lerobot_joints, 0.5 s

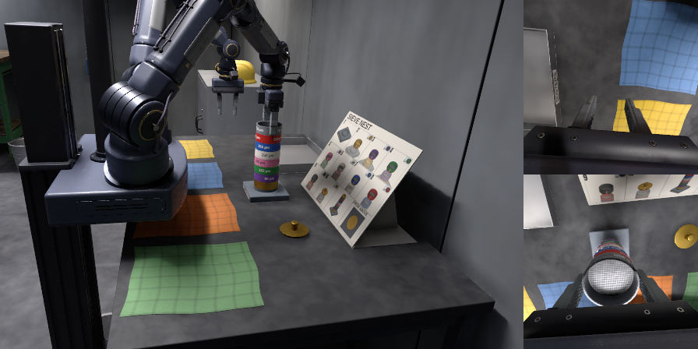R joints -41 52 -1 81 -16 61 49, 439 103 228, 0 0 -100, 1 -100 0, 78. L joints 24 11 -3 115 -23 47 -101, 346 382 211, 0 -1 -100, -100 -1 0, 44. Torso joints 573. Base. Camera 133 -1077 552, 22 90 -37, 97 -22 5
{"right_j1.pos": -41.2, "right_j2.pos": 51.7, "right_j3.pos": -1.2, "right_j4.pos": 81.1, "right_j5.pos": -16.2, "right_j6.pos": 61.2, "right_j7.pos": 49.4, "right_grip.pos": 71, "left_j1.pos": 23.7, "left_j2.pos": 11.0, "left_j3.pos": -2.6, "left_j4.pos": 115.1, "left_j5.pos": -23.4, "left_j6.pos": 47.4, "left_j7.pos": -100.7, "left_grip.pos": 40, "t1.pos": 572.7, "forward.pos": 0.0, "left.pos": 0.0, "turn_left.pos": 0.0}

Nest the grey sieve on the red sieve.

{"right_j1.pos": -41.2, "right_j2.pos": 51.7, "right_j3.pos": -1.2, "right_j4.pos": 81.1, "right_j5.pos": -16.2, "right_j6.pos": 61.3, "right_j7.pos": 49.5, "right_grip.pos": 91, "left_j1.pos": 23.7, "left_j2.pos": 10.9, "left_j3.pos": -2.6, "left_j4.pos": 115.2, "left_j5.pos": -23.4, "left_j6.pos": 47.5, "left_j7.pos": -100.7, "left_grip.pos": 40, "t1.pos": 572.9, "forward.pos": -0.1, "left.pos": 0.0, "turn_left.pos": 0.0}
